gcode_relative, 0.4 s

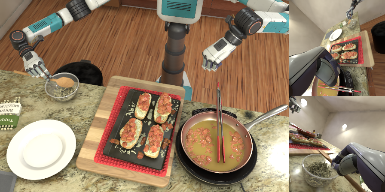R 536 -506 104, 24 58 -78, 72 43 55, 0, tips 20 43 121, 23 54 121, 6 56 124, -8 29 64, -17 31 56. L 490 170 259, 1 1 -100, -57 82 0, 0, tips 22 -45 80, 18 -50 119, 6 -37 87, -9 -31 78, -20 -32 71. Camera 1311 88 1053, -62 -13 -78, -21 98 0

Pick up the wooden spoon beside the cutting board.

T1 G91 G1 X-0.6 Y2.0 Z-0.4 A1.1 B-1.1 C0.5 S0.0
T2 G91 G1 X-0.6 Y0.5 Z0.0
